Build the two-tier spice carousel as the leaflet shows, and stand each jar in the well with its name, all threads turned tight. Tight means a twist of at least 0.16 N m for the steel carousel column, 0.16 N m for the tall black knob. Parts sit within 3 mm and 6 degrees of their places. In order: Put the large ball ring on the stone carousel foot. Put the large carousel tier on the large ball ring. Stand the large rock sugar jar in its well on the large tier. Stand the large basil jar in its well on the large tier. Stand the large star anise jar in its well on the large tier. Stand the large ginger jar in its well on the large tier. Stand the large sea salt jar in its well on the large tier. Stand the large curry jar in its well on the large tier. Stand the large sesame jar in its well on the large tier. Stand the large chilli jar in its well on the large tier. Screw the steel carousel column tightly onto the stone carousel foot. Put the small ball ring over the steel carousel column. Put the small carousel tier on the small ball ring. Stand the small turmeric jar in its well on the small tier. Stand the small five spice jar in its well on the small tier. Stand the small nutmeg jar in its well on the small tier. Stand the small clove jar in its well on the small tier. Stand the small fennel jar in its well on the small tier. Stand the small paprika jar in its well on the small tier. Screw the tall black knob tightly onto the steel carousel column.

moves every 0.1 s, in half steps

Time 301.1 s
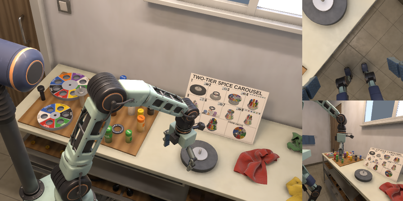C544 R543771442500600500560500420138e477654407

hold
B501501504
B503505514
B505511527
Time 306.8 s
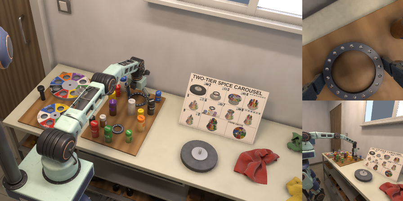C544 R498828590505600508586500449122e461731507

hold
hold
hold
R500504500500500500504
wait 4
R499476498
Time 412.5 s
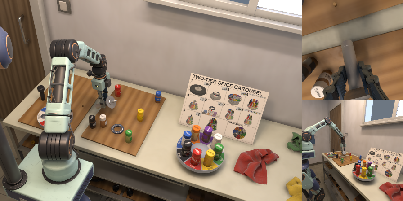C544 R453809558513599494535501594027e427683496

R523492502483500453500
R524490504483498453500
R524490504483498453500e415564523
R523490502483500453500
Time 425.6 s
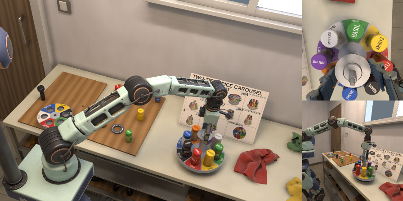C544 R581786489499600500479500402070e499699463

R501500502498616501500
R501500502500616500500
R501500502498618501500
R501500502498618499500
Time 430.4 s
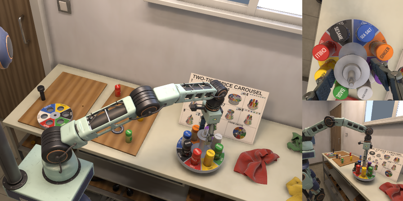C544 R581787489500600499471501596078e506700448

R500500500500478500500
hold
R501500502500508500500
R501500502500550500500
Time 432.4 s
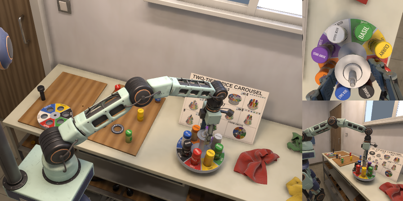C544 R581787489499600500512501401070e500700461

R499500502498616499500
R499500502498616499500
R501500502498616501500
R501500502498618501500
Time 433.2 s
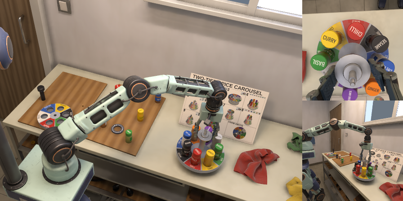C544 R581787489499600500401499510070e497702468

R499500502499616498500
R501500502499618498500
R501500502498610499500
R499498502498568499500
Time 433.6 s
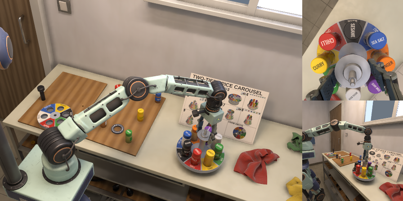C544 R581787489499600500453499588070e496704471

hold
hold
hold
R499498502498500501511
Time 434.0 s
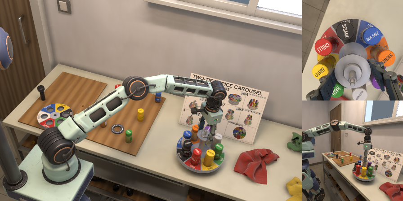C544 R581787489499600500463500593070e496704471

hold
hold
R501502498
R501502498500472500500
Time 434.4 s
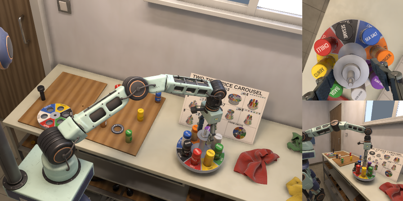C544 R581787489499600500463500593081e496705471

R501500498500424500500
R499498498500394500500
R499500498500384500500
R500500500500384500500
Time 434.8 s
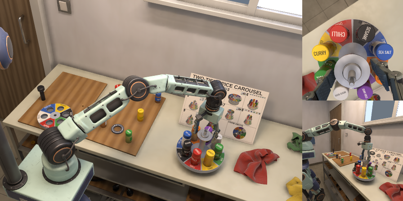C544 R581787489500600500412500547081e497702469

R500500500501382502500
R500500500501382502500
R500500500500384500500
R500500500500382500500e502494491
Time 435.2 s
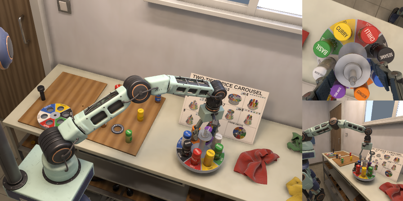C544 R581787489500600500408500460081e498700466

R500500500501382502500
R500502500501384502500
R500500500500384500500
R500498500500384500500
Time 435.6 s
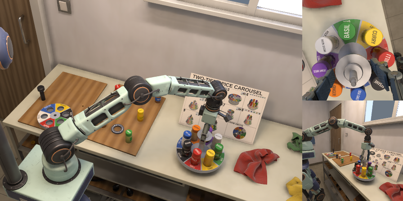C544 R581787489500600500475500403081e499699463

R500500500501384502500
R500500500501384502500
R499500498500384500500
R500500500500382500500
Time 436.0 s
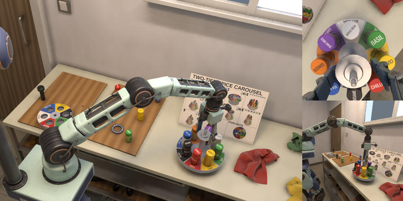C544 R581787489499600500551500414082e500699459

R500500500500384500500
R500500500501382502500
R500500500501384502500
R500502500500382500500
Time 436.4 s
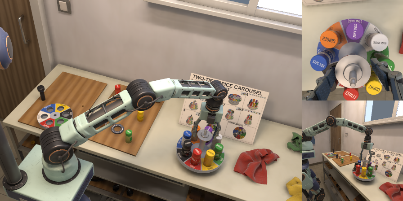C544 R581787489499600500599501487082e502699455

R500500500500384500500
R500498500500382500500
R502500499501384502500
R500500500501384502500
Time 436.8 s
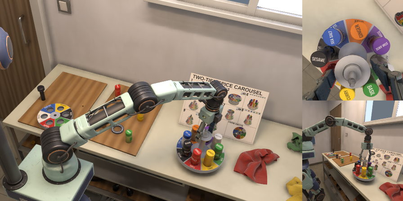C544 R581787489499600500564501577081e504699452

R500502500500384500500
R498500501500382500500
R500500500500382500500
R500500500501410502484
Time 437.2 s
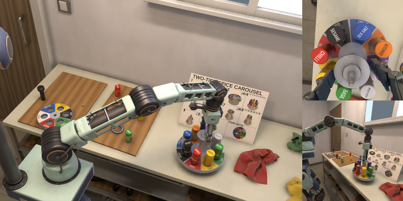C544 R581787489500600499479501598082e505700448

R500500500501460502500
hold
hold
hold
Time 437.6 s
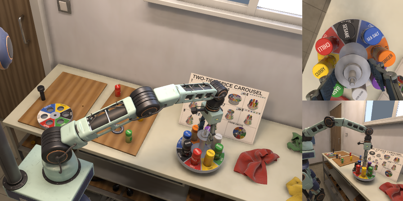C544 R581787489499600499462500593070e506700448

R501502502502500499500
R501502502502526499500
R499502502500574500500
R499502502500606500500
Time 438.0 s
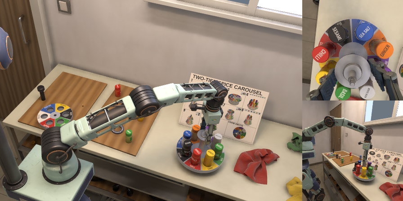C544 R581787489499600500497500600070e505700449

R499502502500618500500
R499502502499620498500
R499502502499618498500
R499502502500620500500
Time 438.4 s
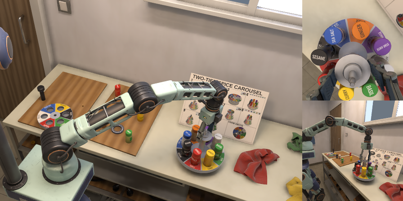C544 R581787489499600499577501564070e504699452

R499500502500618500500
R499500502499618498500
R501500502499618498500
R501500502499618498500
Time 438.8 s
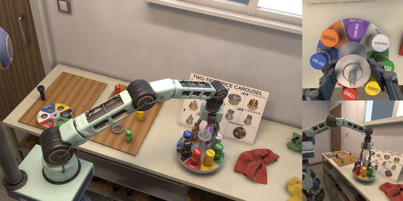C544 R581787489499600500600501491070e502699456

R501500502499618498500
R501500502499618498500
R501500502499616498500
R501500502499620498500
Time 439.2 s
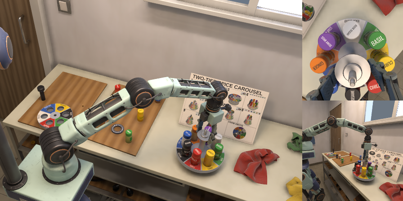C544 R581787489499600501544501410070e501699459

R501500502498618499500
R501500502498616499500
R501500502498618499500
R501500502498618499500
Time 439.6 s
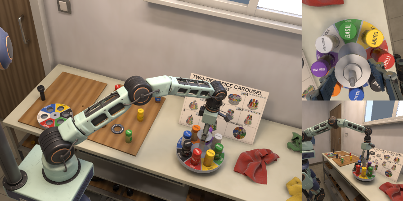C544 R581787489500600500458500409070e499699462

R501500502498618501500
R501500502500618500500
R501500502500618500500
R501500502498616499500
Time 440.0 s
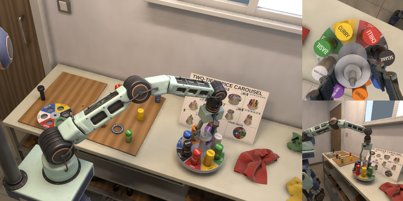C544 R581787489499600500403500476070e498701466

R501500502498618499500
R501500502499618498500
R501500502499616498500
R501500502499616498500
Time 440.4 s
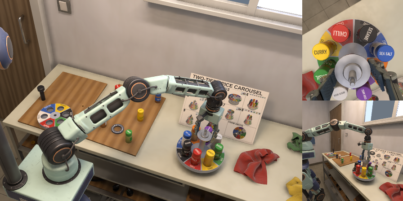C544 R581787489499600500415499553070e497703469

R499500502499616498500
R499500502499592498500
R499500502498542499500
hold
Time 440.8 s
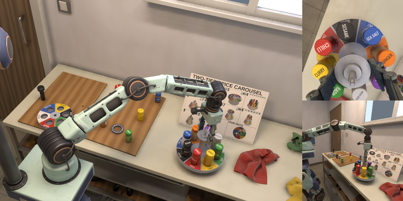C544 R581788489500600500463500593070e496704471

hold
R499498502500498500511
hold
hold
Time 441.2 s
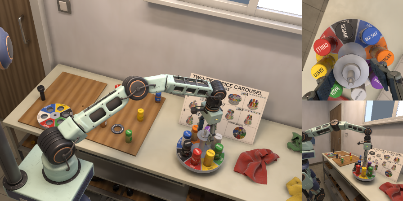C544 R581787489500600500463499593081e496704471

hold
R501502498498492501500
R501502498498450501500
R499502498500406500500e501494498
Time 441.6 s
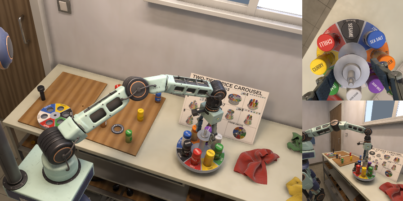C544 R581788489500600499440500580081e496704471

R499498498500386500500
R500500500500382500500
R502500499501382502500
R500500500501384502500
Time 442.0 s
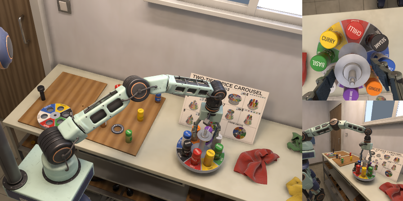C544 R581788489500600500400500503081e497702469

R500500500500384500500
R498500501500382500500
R500498500501384502500
R502498499501384502500
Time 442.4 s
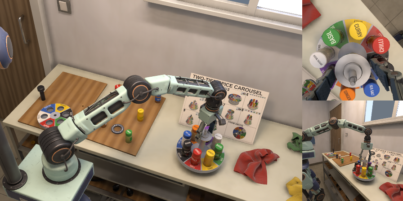C544 R581787489500600500427500432081e498700465

R500500500500382500500
R500500500500382500500
R500500500501382502500
R502500499501384502500
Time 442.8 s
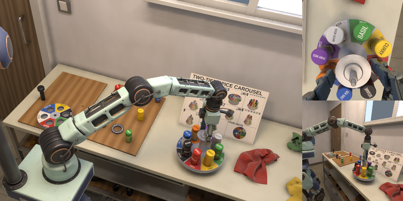C544 R581787489499600500520500402081e500699461

R500502500500382500500
R498500501500384500500
R498500501500384500500
R500500500501382502500
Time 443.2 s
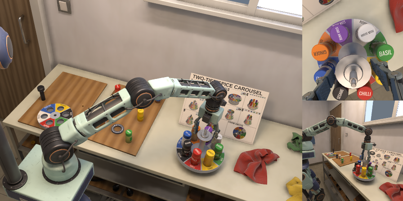C544 R581787489500600500583500445081e501698458

R500500500501384502500
R500500500500382500500
R500500500500382500500
R500500500500384500500
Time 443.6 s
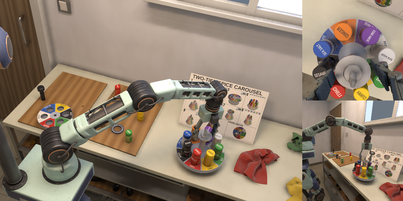C544 R581787489499600500591501541081e503699454

R502502499500384500500
R500500500501384502500
R500500500501384502500
R500500500500382500500
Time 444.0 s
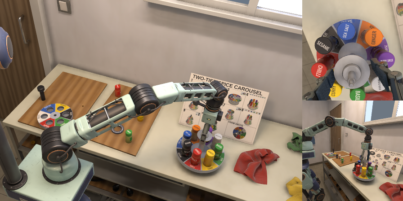C544 R581787489499600500525500597081e505700450

R500500500500384500500
R500500500500390500482
R499500498500432500500
R500500500
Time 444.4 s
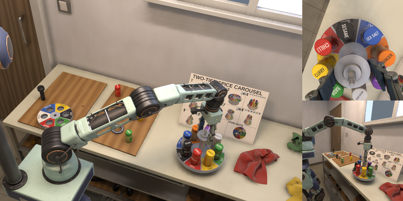C544 R581787489500600499462501592070e506700447

hold
R501500502501508502500
R501500502500550500500
R499500502502594499500
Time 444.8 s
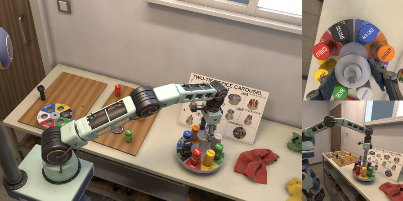C544 R581787489499600499488501599070e505700448

R499500502499612498500
R499500502500614500500
R501500502500618500500
R501500502500616500500
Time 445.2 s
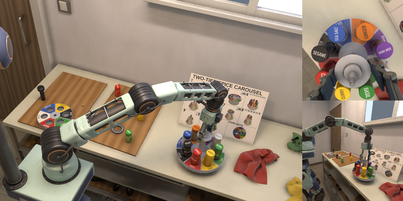C544 R581787489499600500568501573070e504699451

R499500502499614498500
R499500502499618498500
R501500502499618498500
R501500502499616498500
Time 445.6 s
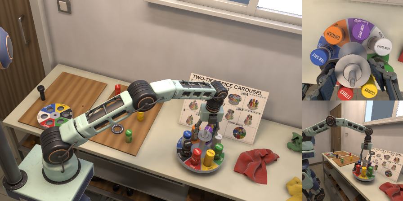C544 R581787489499600500600501504070e503699455

R501500502499614498500
R501500502499614498500
R501500502499616498500
R501500502498618499500
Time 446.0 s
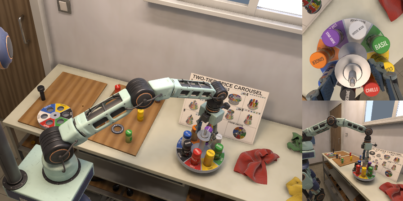C544 R581788489499600501557501418070e501699458

R501500502498618499500
R501500502498614499500
R501500502498616499500
R501500502498616499500
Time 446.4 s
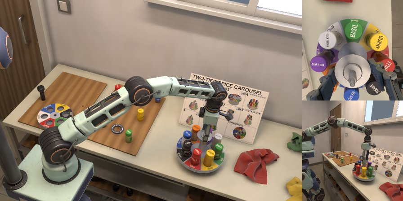C544 R581788489499600501484501401070e500699461

R501500502498616499500
R501500502498616501500
R501500502498616501500
R501500502498618501500
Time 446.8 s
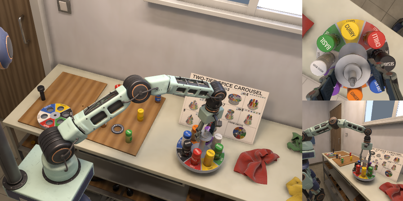C544 R581788489500600500408500460070e498700465

R501500502498616501500
R501500502498614501500
R499500502500614500500
R499500502500616500500
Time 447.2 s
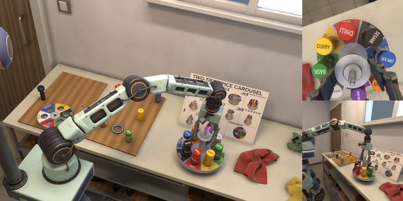C544 R581788489500600500411500546070e497702469

R501500502500614500500e496516518
R501500502500608500500
R499500502500564500500
R499500502500522500500
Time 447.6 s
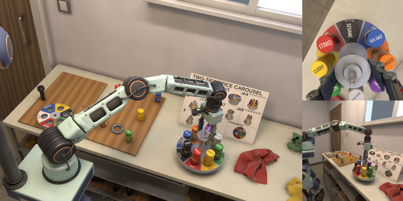C544 R581788489499600500454500589070e496705472

hold
hold
R499500502500508500500
R499500502500514500500
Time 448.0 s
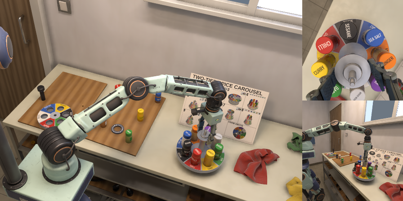C544 R581788489499600500456500590070e496705472

R499500502500514500500
R499500502500510500500
R499500502500508500500
hold
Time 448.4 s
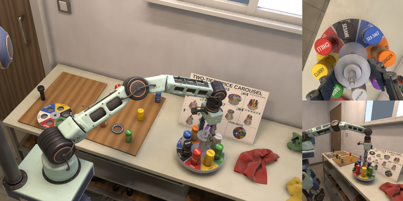C544 R581788489499600500463500593070e496705472

hold
R498500501500502500515
hold
hold
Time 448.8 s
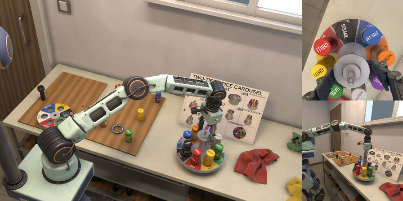C544 R581788489500600500463500593085e496705472

hold
R500496500
R498472501
R494448500500498500500
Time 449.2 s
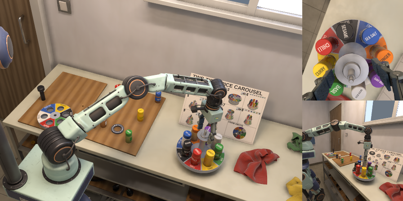C544 R581784489500600500463500593086e496704472

R474440503500488500500
R450452507500474500500
R432480510500456500500
R420506511500440500500
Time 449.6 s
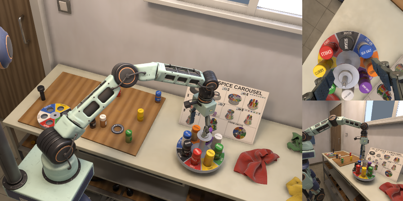C544 R569776490500600500441500581085e486691474

R412522513499434502500
R405526515499432502500
R403528515498434501500
R405528515498436501500
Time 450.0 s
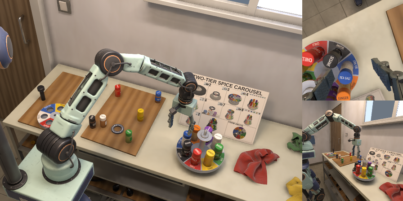C544 R551782493500600500412500547085e472678475

R405528517499436502500
R406528521501434502500
R406530527501432502500
R411528530499436502500
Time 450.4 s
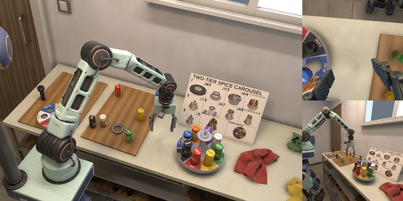C544 R530788498500600500400500497085e461669472

R412528534499436502500
R410528536501434502500
R413526540500436500500
R412528544500434500500
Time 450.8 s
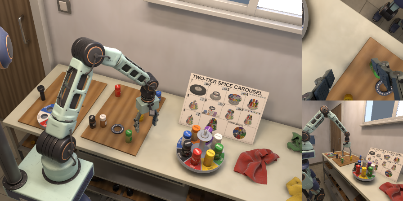C544 R508795507500600500417500444085e454665472

R414530550501434502500
R416528551501434502500
R417528553501434502500
R417528553501434502500
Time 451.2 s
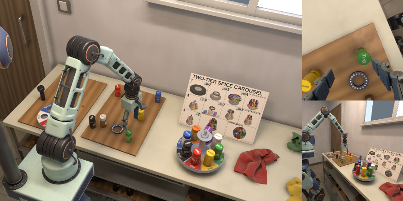C544 R489801518500600500455500411085e450666474

R425528547500436500500
R435530542500438500500
R445544535501454502500
R456560530502470501500
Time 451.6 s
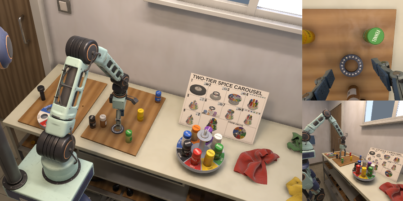C544 R475810526500600499494499400085e447669480

R472564518
R487554507
R498530501500500500500
hold
